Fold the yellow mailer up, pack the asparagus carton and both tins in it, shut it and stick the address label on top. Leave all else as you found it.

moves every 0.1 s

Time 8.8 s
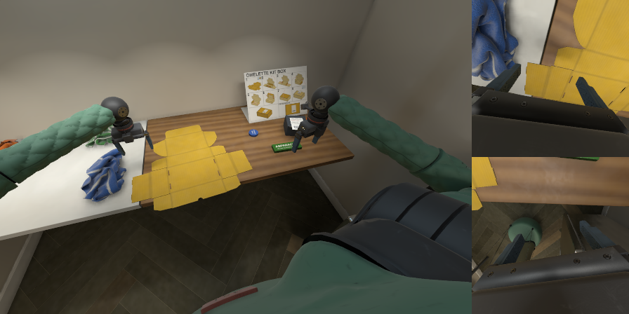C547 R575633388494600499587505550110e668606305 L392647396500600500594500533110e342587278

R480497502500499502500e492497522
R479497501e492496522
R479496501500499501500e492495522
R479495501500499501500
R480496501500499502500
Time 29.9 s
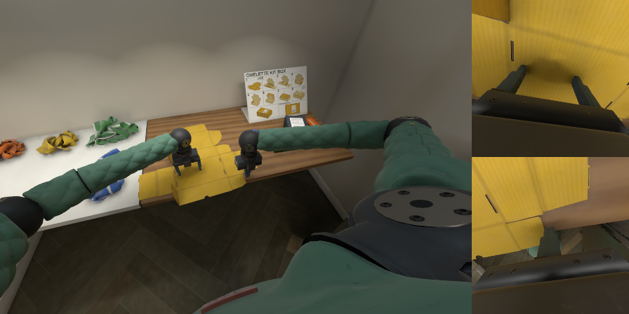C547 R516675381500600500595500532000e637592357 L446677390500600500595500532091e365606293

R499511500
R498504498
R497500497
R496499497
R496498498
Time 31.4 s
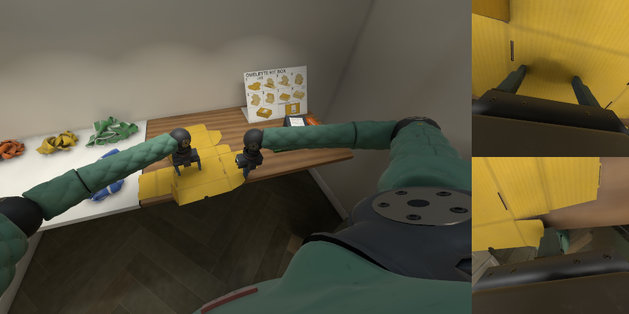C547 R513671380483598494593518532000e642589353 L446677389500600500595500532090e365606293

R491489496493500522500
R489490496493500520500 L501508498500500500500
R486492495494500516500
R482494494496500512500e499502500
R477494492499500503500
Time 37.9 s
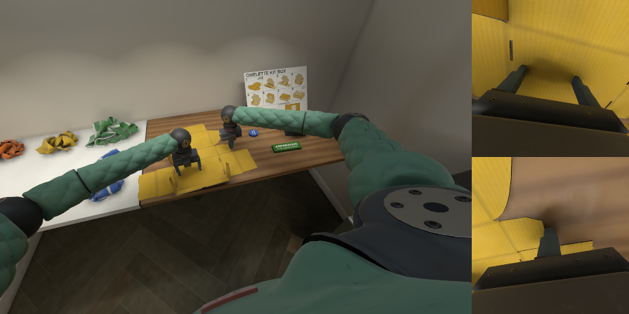C547 R496678433501600500594499533000e605598373 L446678389500600500595500533090e365606292

R497492498
R496491498499500503500
R496489497498500505500
R496489497497500509500
R495488497496500513500
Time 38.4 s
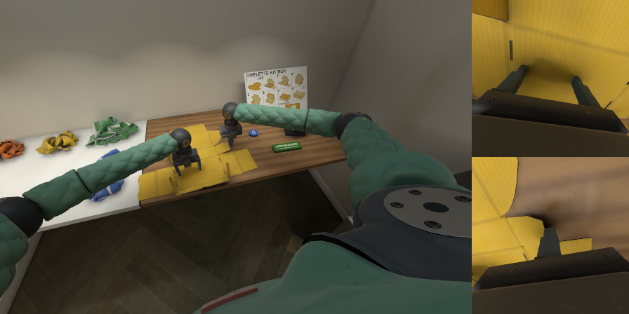C547 R496674433494600498594506533000e608598372 L446678389500600500595500533090e365606292

R493488497494500518500
R492488496493500521500
R491490495493500521500
R489492494493500519500
R486494493494500516500
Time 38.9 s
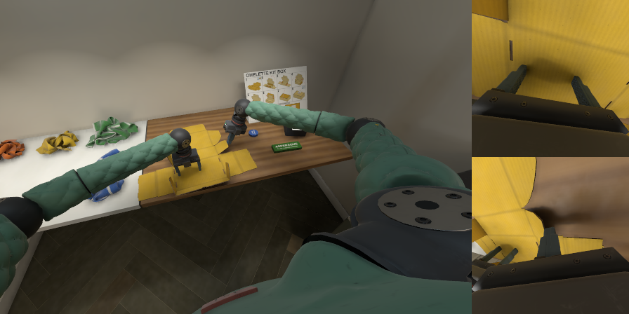C547 R493669432465593488588537531000e616600367 L446678389500600500595500533090e364606292

R481495492496500512500e494510499
R476495490499500504500
R474490490502500495500
R474490489504500489500
R474494489504500487500
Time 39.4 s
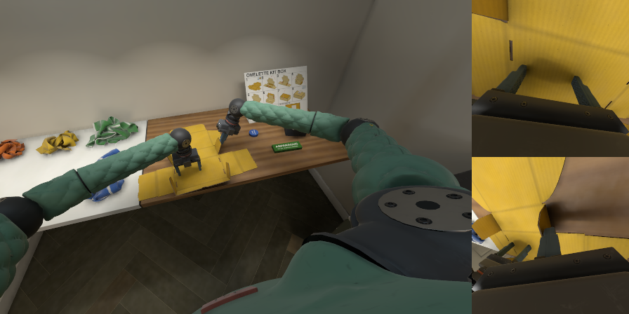C547 R481665428460591487586542530000e610601369 L446677389500600500595500533090e365606293

R474501489504500488500
R474505490504500489500
R476512491504500490500
R479516492503500491500
R484522493503500492500e469508507
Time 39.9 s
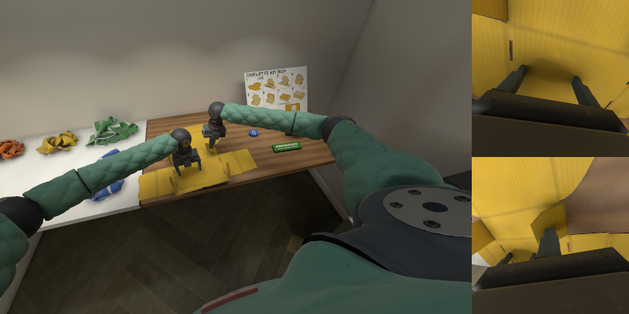C547 R469670424479597493592523532000e596603375 L447677389500600500595500533090e366606293

R489521494503500493500e473506506
R501495499503500493500
R511465503502499494510
R516452505502493495500 L501508497
R515455503501485496532
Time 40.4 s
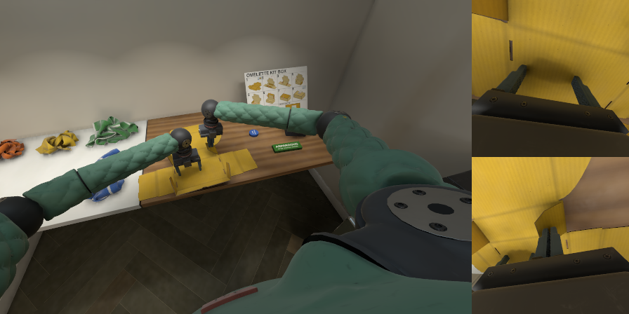C547 R470666424489599497593511534004e593598378 L447677389500600500595500533090e366606293

R512469503500472497500
R509482502499460499527e494486507
R507490501499452500500e494488506
R507494501499451501531e492492505
R507495501498450501500e491494505
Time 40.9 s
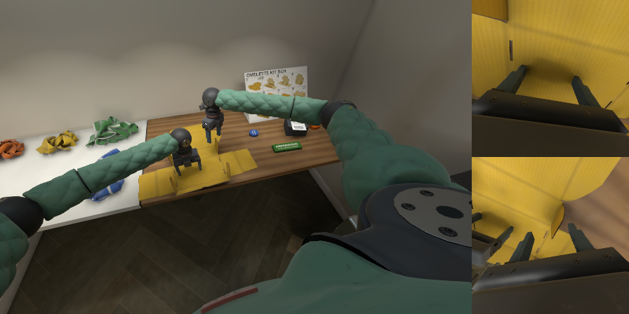C547 R475654426496600491547509588079e594590380 L447677389500600500595500533090e366606293

R508496501498449500531e489495505
R507496501499449500500e489495505
R506497501499452501500e489495505
R504498500499470500500
R501497500500488500500
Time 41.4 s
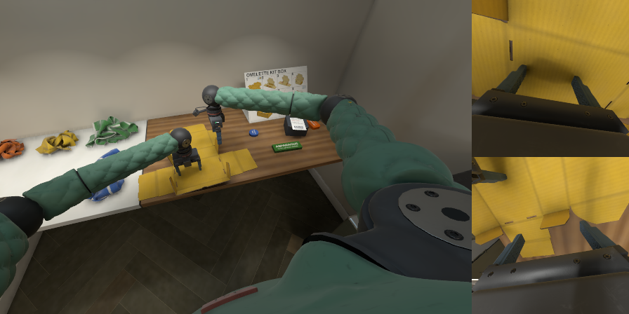C547 R479653427504599488468512594110e593586382 L447677389500600500595500533090e366606293

R499498499500498500500
hold
R500503498
R500520497
R501535494
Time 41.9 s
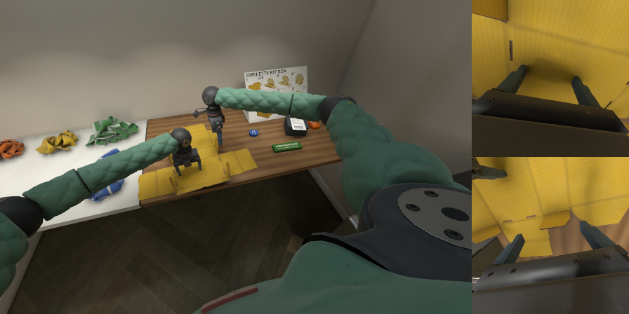C547 R479656427504599488467512594110e592587382 L447677389500600500595500533090e366606293

R503526489500501499500
R504505485
R504489484
R505485483
R507484481
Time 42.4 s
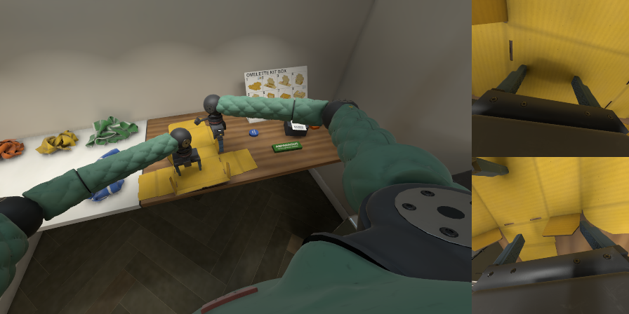C547 R481660420504599489468512594110e596589380 L447677389500600500595500532090e366606293

R508486477
R509489472e509496498
R510492470
R510497469
R510501468
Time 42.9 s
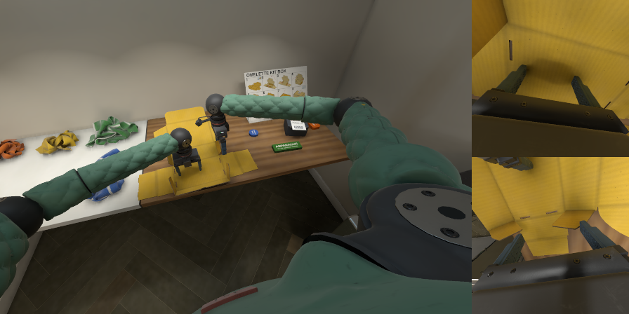C547 R485654409503600491468510594110e604586378 L447677389500600500595500532091e366606293

R509503473495499498500
R508505476493500498500
R507506478492500497500
R507508478491500496500
R507509480489500496500
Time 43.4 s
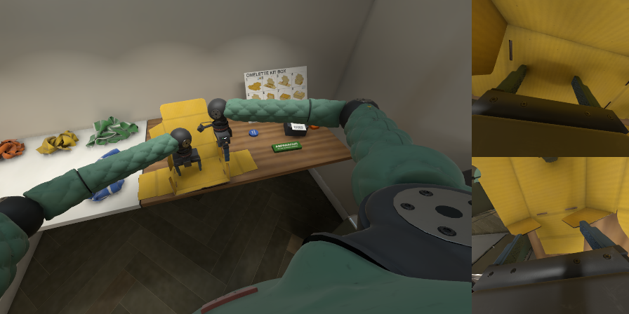C547 R489654398506599485468516593109e608587377 L447677390500600500595500532091e365606294

R506510482489500496500
R505513485495500498500
R504515488501500500500
R503514493505500502500
R501511498507500502500e503501498
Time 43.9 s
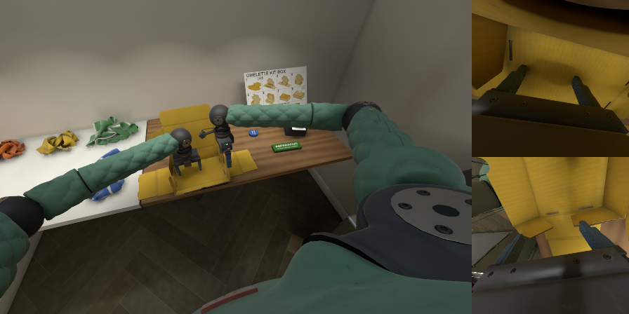C547 R491657392505599484467517593108e611589375 L447677390500600500595500532091e366606294

R498505505507500502500
R496503511507500503500
R494503514507500503500
R494503515506500502500
R494504514505501501500
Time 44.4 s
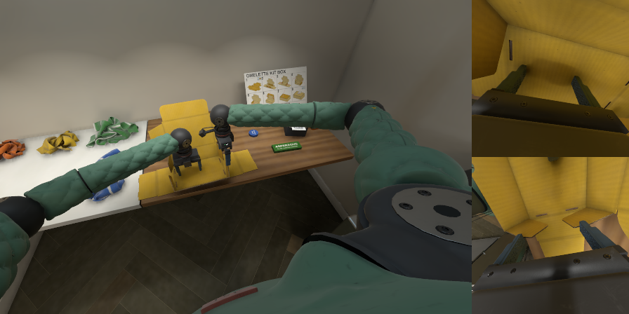C547 R489656398501600497467503594109e611587375 L447678390500600500595500532091e366606294

R495504513503500501500
R497506509501500500500
R498508503499500500476
R500511499
R500513498498500499460
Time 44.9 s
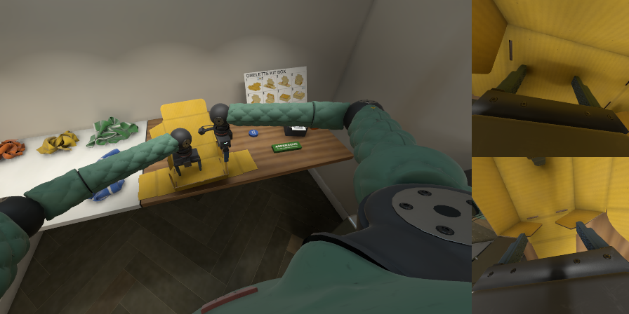C547 R487656402499600502467498595087e611588375 L447678390500600500595500532091e366606294

R501514498498500499475
R500513499498500499474
R501515499
R500514499498500499483
R500516499
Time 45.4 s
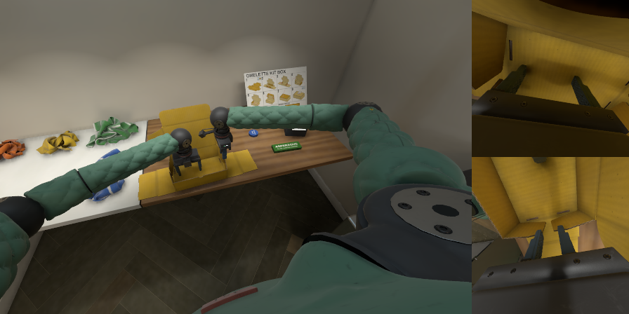C547 R488661401500600501467499594022e610589375 L447678390500600500595500532091e366606294

R500513500499500499490
hold
R500509499499500500496
hold
hold
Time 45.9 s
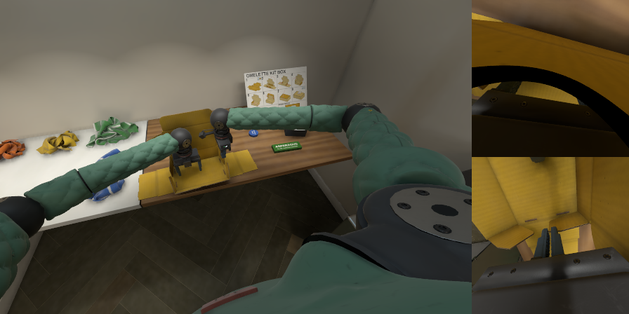C547 R487662402499600501467499594005e610590375 L447678390500600500595500532091e366606294

hold
hold
R501505497493501497510
R500501497488502495525
R500499497490502496500
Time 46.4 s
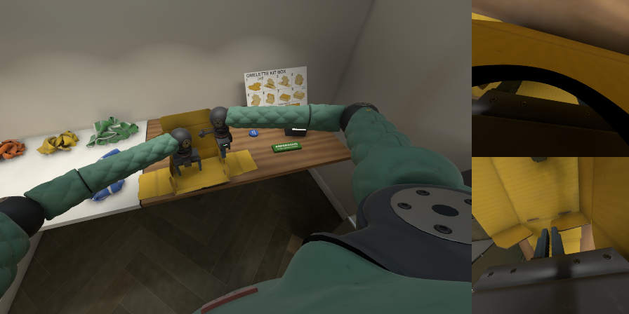C547 R488661401503600493469507595016e608590376 L447678390500600500595500532091e366606294

R500497499496501499533
R501496499497501499500
R501496500495500498522
R500494498494500498500
R500497498495500498522
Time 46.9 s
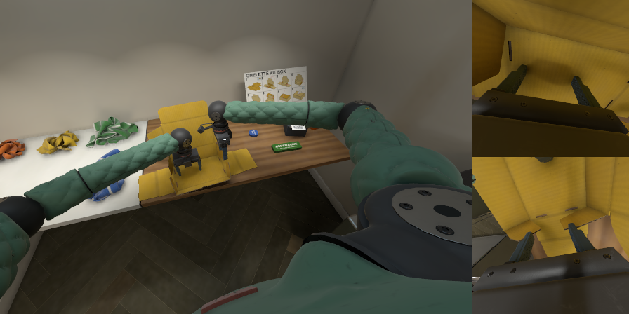C547 R488657401505599486470515594069e607589377 L447678390500600500595500532090e366606294

R500497496496500499500e492498504
R500500496497500499516e494499503
R501500496
R501503495
R501502496
